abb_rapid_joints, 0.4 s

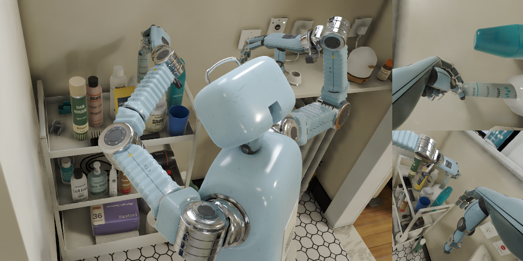R joints -23 64 115 130 -71 115 -158, 214 -427 1060, 0 0 -100, 99 -14 0, 108, tips 16 23 126, 25 155 127, 7 155 127, -11 156 122, -28 156 103. L joints 99 -2 -54 72 16 -54 8, 601 -374 995, 76 5 -65, -26 93 -24, 23, tips 17 -70 127, 25 -109 128, 6 -110 128, -10 -64 58, -22 -63 51. Torso joints 241. Camera 2 623 1749, 25 -68 -69, -88 -46 14
T_ROB_R: MoveAbsJ [-22.9,64.0,114.7,130.3,-70.6,115.1,-158.3], vmax, fine, tool0;
T_ROB_R: g_MoveTo 108.0;
T_ROB_R: Set_thumb [16.1,22.8,126.3];
T_ROB_R: Set_index [24.9,155.2,127.3];
T_ROB_R: Set_middle [6.5,155.2,127.3];
T_ROB_R: Set_ring [-11.4,155.9,122.4];
T_ROB_R: Set_little [-28.0,155.9,103.0];
T_ROB_L: MoveAbsJ [98.5,-1.6,-53.9,71.8,16.1,-54.4,7.6], vmax, fine, tool0;
T_ROB_L: g_MoveTo 23.3;
T_ROB_L: Set_thumb [17.5,-69.7,127.3];
T_ROB_L: Set_index [25.4,-108.6,127.5];
T_ROB_L: Set_middle [6.4,-110.4,127.5];
T_ROB_L: Set_ring [-10.2,-64.4,57.8];
T_ROB_L: Set_little [-22.1,-62.6,50.9];
Set_torso [241.5];

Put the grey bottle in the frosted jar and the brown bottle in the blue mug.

T_ROB_R: MoveAbsJ [-23.0,64.0,114.8,130.3,-70.6,115.2,-158.2], vmax, fine, tool0;
T_ROB_R: Set_middle [6.6,155.1,127.3];
T_ROB_R: Set_ring [-11.4,155.8,122.5];
T_ROB_L: MoveAbsJ [94.4,-1.3,-61.5,71.6,10.4,-50.4,15.2], vmax, fine, tool0;
T_ROB_L: g_MoveTo 8.4;
T_ROB_L: Set_thumb [18.3,-80.6,125.1];
T_ROB_L: Set_index [24.4,-101.5,126.3];
T_ROB_L: Set_middle [6.8,-103.8,125.5];
T_ROB_L: Set_ring [-10.3,-64.2,58.3];
T_ROB_L: Set_little [-21.4,-62.5,50.6];
